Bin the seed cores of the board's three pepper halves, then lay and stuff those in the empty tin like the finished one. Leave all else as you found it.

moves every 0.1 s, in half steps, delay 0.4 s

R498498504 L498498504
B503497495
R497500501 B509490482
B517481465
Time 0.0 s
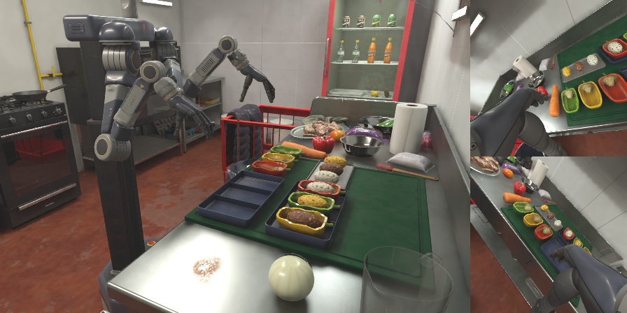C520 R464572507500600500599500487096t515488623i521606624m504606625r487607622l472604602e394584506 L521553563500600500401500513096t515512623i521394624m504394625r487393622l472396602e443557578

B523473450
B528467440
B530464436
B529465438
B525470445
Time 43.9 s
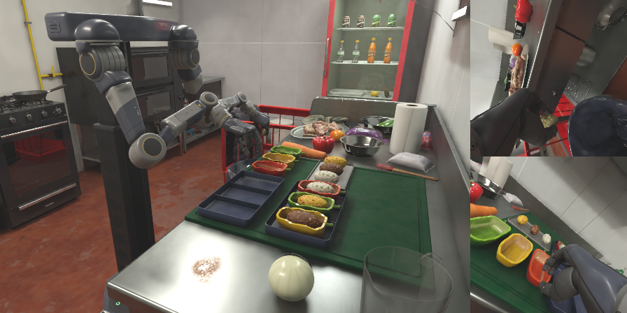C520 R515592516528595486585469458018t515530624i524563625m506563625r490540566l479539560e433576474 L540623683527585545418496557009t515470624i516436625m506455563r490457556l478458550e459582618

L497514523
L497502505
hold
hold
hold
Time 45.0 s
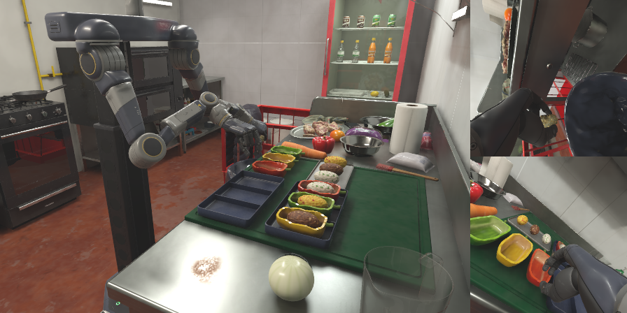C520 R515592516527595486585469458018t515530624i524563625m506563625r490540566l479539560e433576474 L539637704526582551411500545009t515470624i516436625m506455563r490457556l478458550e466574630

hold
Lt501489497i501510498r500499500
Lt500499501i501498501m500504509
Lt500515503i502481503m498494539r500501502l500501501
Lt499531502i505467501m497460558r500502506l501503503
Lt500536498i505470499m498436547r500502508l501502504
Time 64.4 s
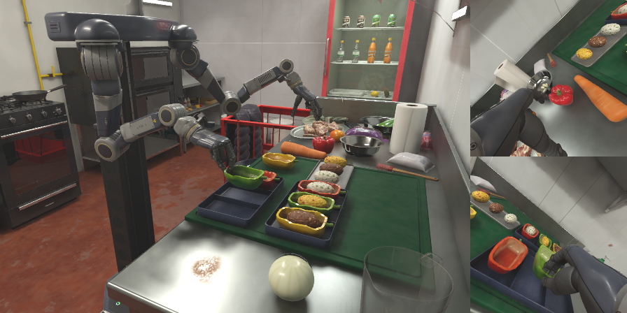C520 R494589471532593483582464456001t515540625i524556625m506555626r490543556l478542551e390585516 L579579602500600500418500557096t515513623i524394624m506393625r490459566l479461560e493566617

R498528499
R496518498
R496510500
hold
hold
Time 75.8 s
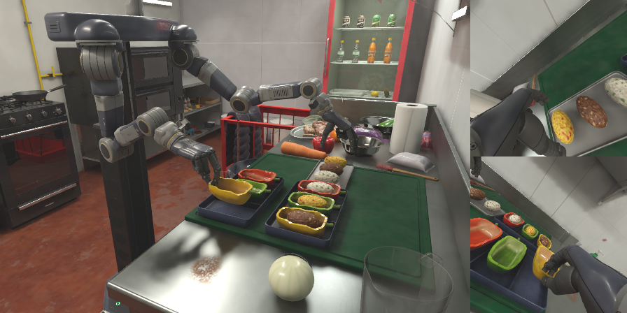C520 R484589449532593483582464456001t515540625i524556626m506557626r490543556l478542551e394586514 L594590524500600500408500538091t516507624i524400625m506400625r490459566l479461560e508556580

R495542504 L496546503
R496544503 L495550502
R497534501 L497542501499500497500
R497526501e503496515 L498532499
R498516499 L497522501
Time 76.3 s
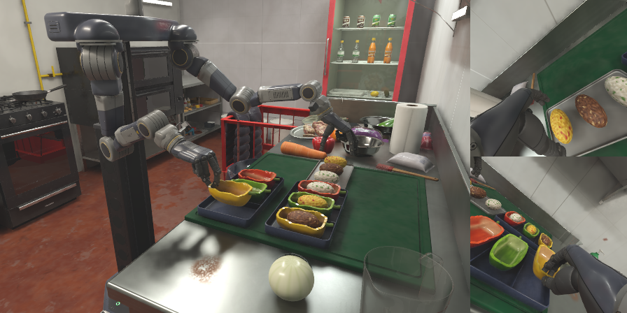C520 R484593449532593483582464456001t515540625i524556626m506557625r490543556l478542551e394585516 L594594524500600500407500537091t516507624i524400625m506400625r490459566l479461560e507557580

R498508499 L497508501
hold
L497498501
hold
hold
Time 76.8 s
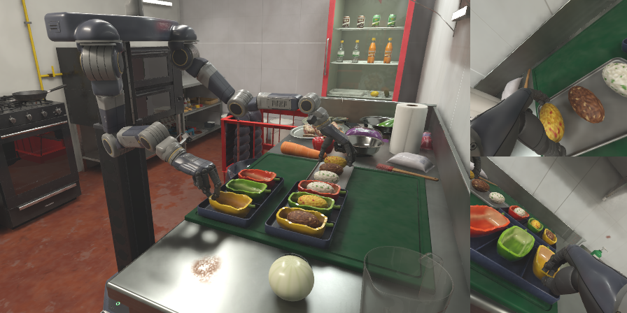C520 R484601449532593483582464456001t515540625i524556626m506557625r490543556l478542551e394584522 L594604525500600500407501537091t516507624i524400625m506400625r490459566l479461560e505560579

hold
Rt501507498i500496499m500496498 Lt499493500i500506500m500506500
Rt500501500i500499500m500499500
Rt500498500i500501500m500502500 Lt500493500i500505500m500506500
Rt500498500i499503500m500503500 Lt500493500i500505500m500506500
Rt500497500i500504500m500504500 Lt500497500i500505500m500505500
Rt500493500i500505500m500505500r500499502l500499501 Li500501500m500505500
Rt500495499i500503499m500501499r500497503l501498505 Lt500493501i500502501m500501501
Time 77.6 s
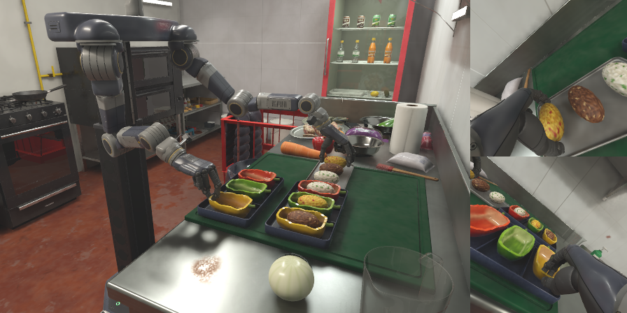C520 R484601449532593483582464456003t515539625i524557626m506557626r490543556l478542551e394584522 L594604525501600500407501537080t515500624i524406625m506405625r490459566l479461560e505560579

Ri500501499r500498506l500499503 Lt500489501i500503501m500501501r500500497l500500497
Rm500499500r500499504l501498503 Lt500490501m500502500l501500497
Rl501498503 Lt500493500i499504500m500504499r500500497
Rr500500502 Li499505500r500500497l501499498
R500498500r500500502l500500502 Ll500500498
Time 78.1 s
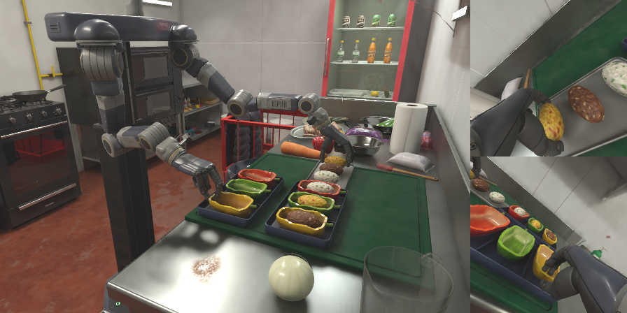C520 R484601449532593483582463456014t515533625i524562626m506562625r490541559l478540554e394584522 L594604525501600500407501537075t515498624i524407626m506409625r490459566l479461560e505560580

R500490500r500500502l500500502 Lr500500497l500500498
R497480501r500500502
R493462501r500500502 Li500503500r500499498l500499498
R487442498l500501501
R484444474499504497500
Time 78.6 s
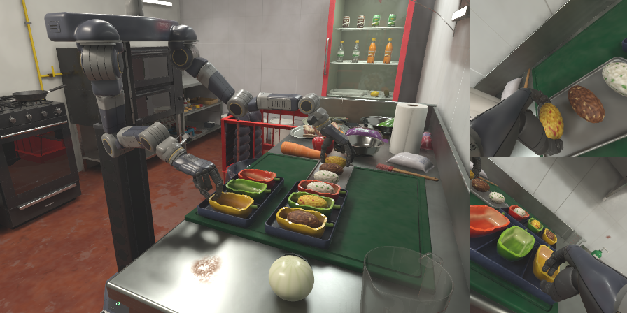C520 R484601449532593483582464456014t515532624i524562625m506561625r490540563l479539558e394584521 L594604525501600500407501537072t515496624i523408625m506410625r490460561l479460555e505560579

R484468434497510496500
R485486402497512496500 Lt501492500i500505500m500504500r499499499
R485496393497512496500
R485498393497514496500 L498492499
R486498396498514495500 L497484501
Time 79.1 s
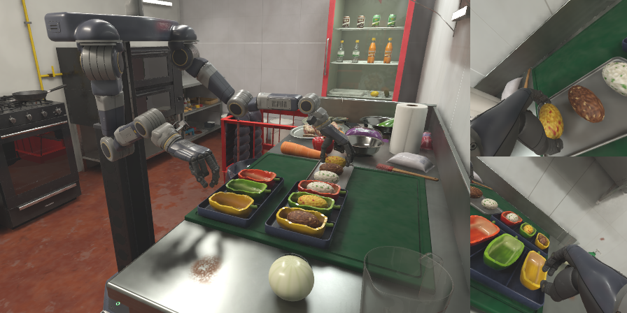C520 R482589445533593481581462455014t515532624i524562625m506561625r490540566l479539560e394586516 L594604525501600500407501537071t515495624i523409625m506410625r490459559l479459553e505560580

R485498398496514494500 L497464501
R485498398496514495500 L497440501
R487498397496514495500e497490427 L484430492e512484504
R487498397496514495500e494486428 L459438475
R486498396496516495500 L436458458
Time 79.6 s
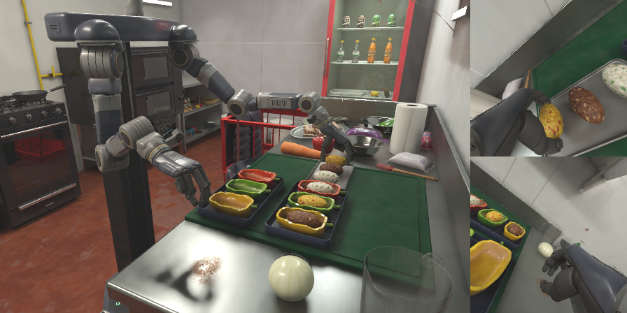C520 R478588415533591475573458446014t515532624i524562625m506561625r490540566l479539560e397588495 L593602524501600500407501537069t515494624i524410625m506411625r490458558l478459553e505560580

R486498396496516495500 L422480447
R487498397496514495500 L417494442502502501500
R486498399496514495500 L415500441
R490498410496512495500 L416500444499502502500
R492498428496510498500 L416498444
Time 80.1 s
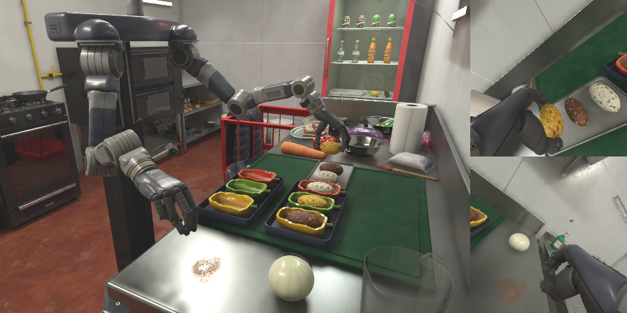C520 R475588385533589468563454438014t515532624i524562625m506561625r490540566l479539560e396585476 L583587518501600500407501537068t515494624i524410625m506411625r490458558l478459553e505560580

R493498456496506498500 L416498444500502500500
R498498486 L416500444t499494500
L418498445500502500500e487502473
L417498447e489498472
L415498446499502502500
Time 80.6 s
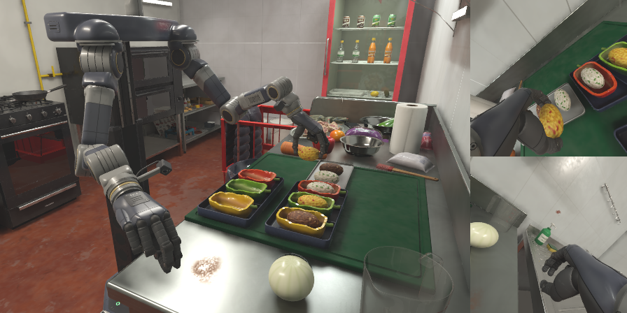C520 R471588360532587462554450432014t515532624i524562625m506561625r490540566l479539560e398578459 L560587501501600500408501539067t515493624i524410625m506411625r490458558l478459553e498566574

L416500444
L417500442500502500500
L416498444
L418498445500502500500
L418500445
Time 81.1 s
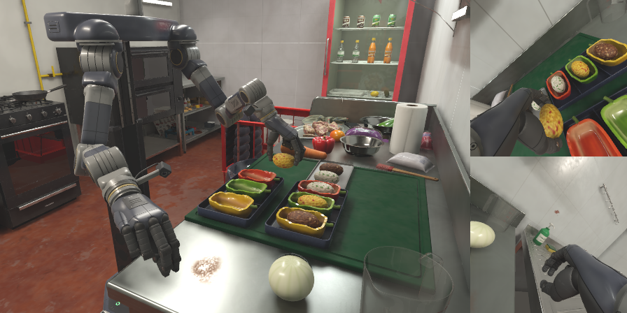C520 R471588359532586461554450433014t515532624i524562625m506561625r490540566l479539560e399577458 L537588485500600500408501540067t514493624i524410625m506411625r490458558l478459553e493568567

L428504452499502502500
L447514467
L469514482t501495500
L487506495
Lt501493500i500506500m500504500
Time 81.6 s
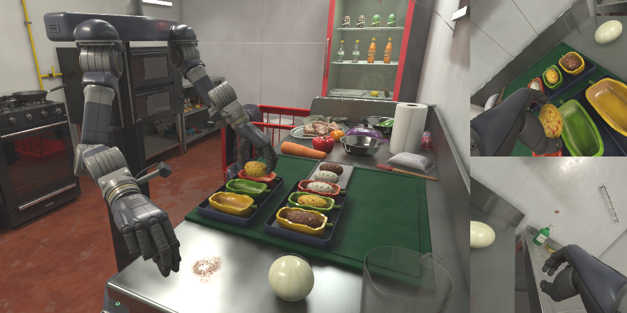C520 R471588359532586461554450433014t515532624i524562625m506561625r490540566l479539560e399578458 L514588468501600500409501541067t514493624i524410625m506412625r490458558l478459553e487566555

hold
hold
hold
hold
R498496504 L502498505
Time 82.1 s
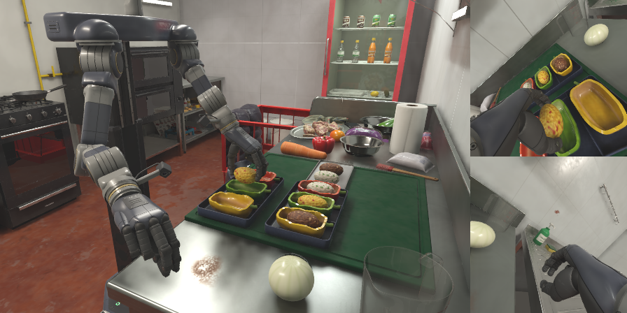C520 R472588359532586461554450433014t515532624i524562625m506561625r490540566l479539560e399578458 L508591464500600500409500542066t515493624i524411625m506412625r490458558l478459553e484565551

hold
hold
hold
L498518504
L497538505501500498500
L498538504e498506508
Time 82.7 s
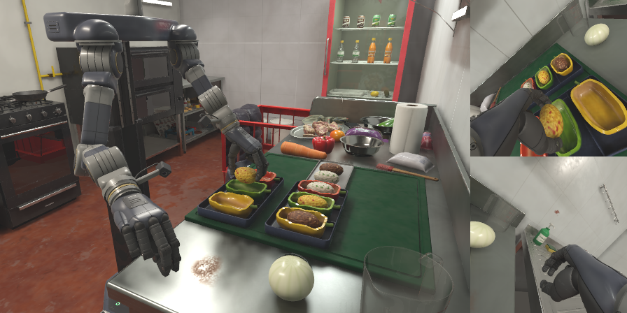C520 R471588359532586461554450433014t515532624i524562625m506561625r490540566l479539560e399578458 L508591465500600500409500542065t515493624i524412625m506413625r490458558l478459553e484565551

L499528502e502502505
L498520504
L498514504
L499506502
hold
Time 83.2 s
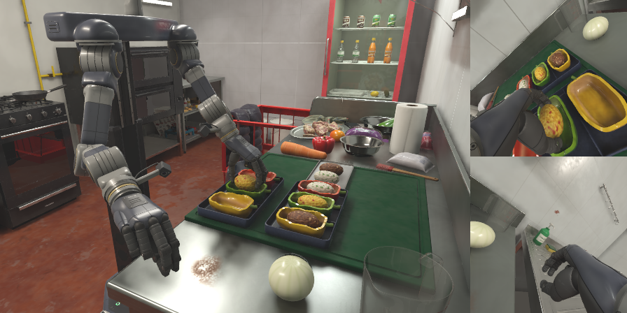C520 R471588359532586461554450433014t515532624i524562625m506561625r490540566l479539560e399578458 L508598465501600500409500542065t515493624i524412625m506413625r490458558l478459553e483567553

hold
Lt501494500i499503500m500502500
L500494504t500498500i500501500m500501500
L500492504t500501500i500499500m500499500
L499490502t500502500i500498500m500498500
L499488502t500503500i500497500m500496500
L498486504t500504500i500496500m500495500
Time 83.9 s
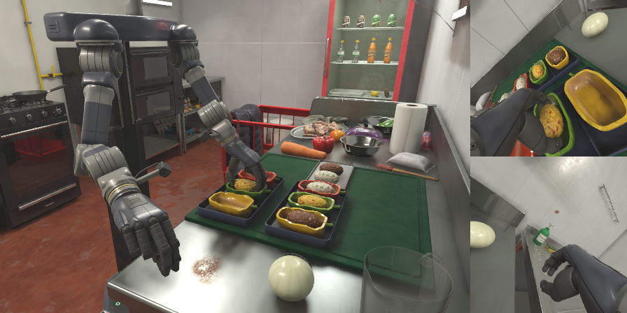C520 R471588359532586461554450433014t515532624i524562625m506561625r490540566l479539560e399578458 L508601465501600500409500542065t515493624i524412625m506413625r490458558l478459553e483568554

L498478504t500506500i500496500m500495500r500500502l500500502
L503468504l500500503
L521458515500498500500r501503504l500501503
L546454528r501503504l500500503
L570472543500498500500l500500502
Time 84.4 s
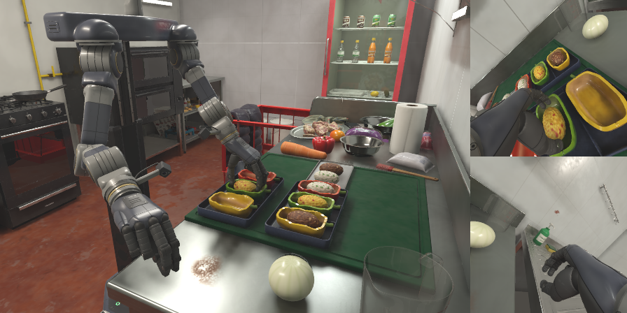C520 R471588359532586461554450433014t515532624i524562625m506561625r490540566l479539560e399578458 L508598465501600500409500542073t515497624i524408625m506409625r490458558l478459553e483567553

L587492553500496500500r500500502
L593500556t500499500r499499503l501501502
L594500554500496500500l501501502
L594500554e528494532
L594500554498496499500e528492532
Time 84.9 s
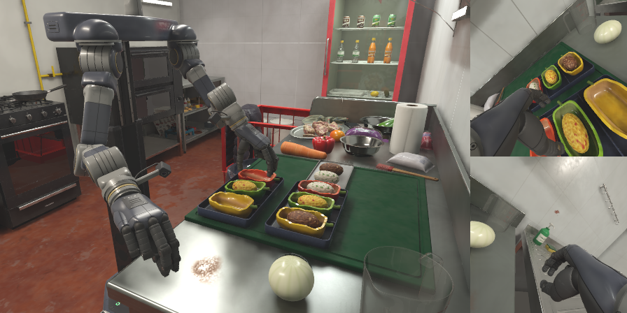C520 R471588359532586461554450433014t515532624i524562625m506561625r490540566l479539560e399578458 L518589470501600500409501541080t515501624i524406625m506406625r491461563l478460557e488565555

L595500555
L594502557500496500500
L594500557
L594500554500496500500
L594500554
